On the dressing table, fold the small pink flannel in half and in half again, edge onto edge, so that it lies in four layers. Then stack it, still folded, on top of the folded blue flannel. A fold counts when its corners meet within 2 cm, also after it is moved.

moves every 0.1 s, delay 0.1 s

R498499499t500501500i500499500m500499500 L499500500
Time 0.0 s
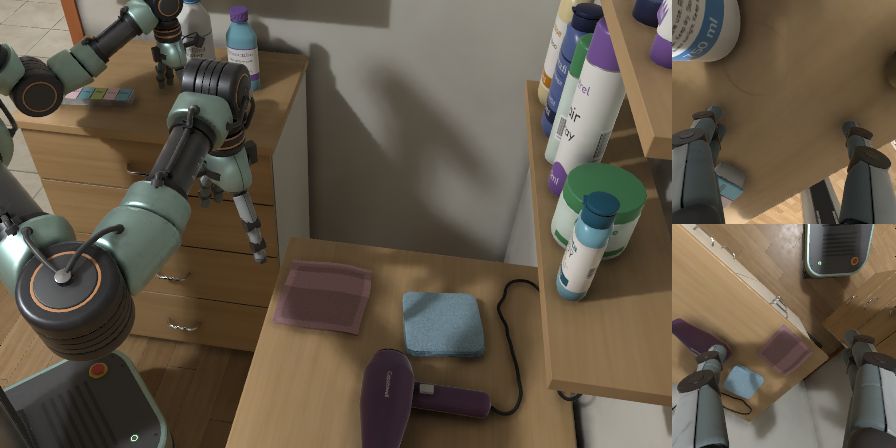C543 R466667430500600500442500581126t500425646i512574647m488574647e438624357 L412707581500600500559500419126t500575645i512426647m488426647e350675537

R504502504502508498500t500509500i500491500m500491500
R514507511506521496500t500512500i500488500m500488500
R522511518510531495500t500511500i500489500m500489500
R526512520511537494500t500508499i500490499m500490499
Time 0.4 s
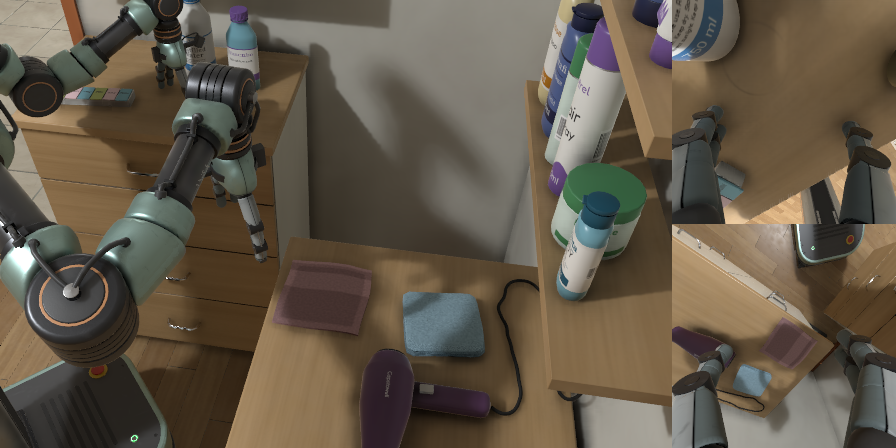C543 R471669435505600507465495593109t500436646i512562647m488562647e438633360 L412707581500600500559500419126t500575645i512426647m488426647e350675537

R527513521512542496500t500507500i500489500m500489500
R528514520513545498500t500506500i500489500m500489500
R528515519513548499500t500506500i500488500m500488500
R528516519514550501500t500507500i500489500m500489500
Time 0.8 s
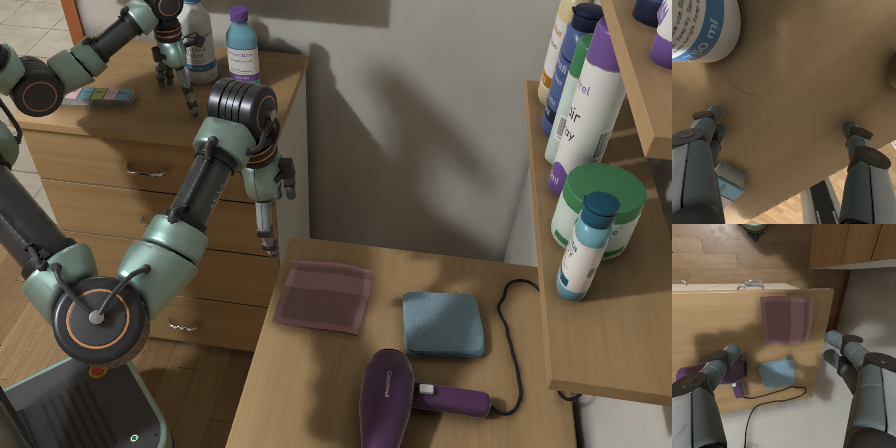C543 R483675443515597517520480596092t500443646i512551647m488551647e437647368 L412707581500600500559500419126t500575645i512426647m488426647e351675537

R526517518514551504500t500508500i500489500m500489500
R524519518514552506500t500508500i500488500m500488500
R522522518513554508500t500508500i500488500m500488500
R520524517512554509500t500509500i500488500m500488500
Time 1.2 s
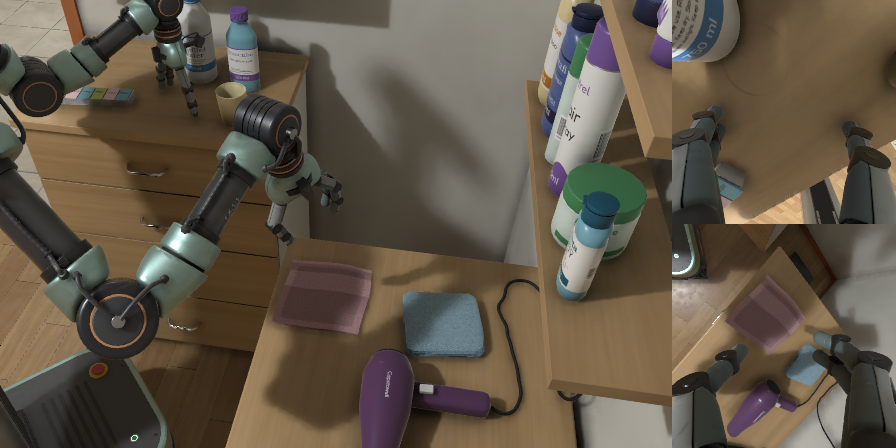C543 R496684452523595521586470541067t500453646i512536647m488536647e434665387 L412707581500600500559500419126t500575645i512426647m488426647e351675537

R517525517511554510500t500509500i500490500m500490500
R514526517511553511500t500509500i500495500m500495500
R510527517509551512500t500512500i500496500m500496500
R507527516507549512500t500512500
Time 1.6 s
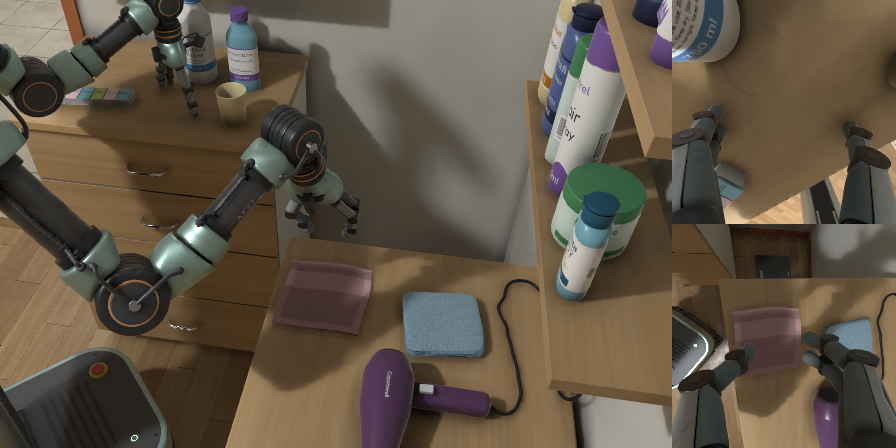C543 R502694458523596518595483473049t500462646i512528647m488528647e432671399 L412707581500600500559500419126t500575645i512426647m488426647e351675537

R504527516505547512500t500504499i500495499m500495499
R502527515504546512500t500512496i500488497m500488497
R500525514502544511500t500504499i500497499m500497499
R498523512500541510500t500502501i500503501m500503501
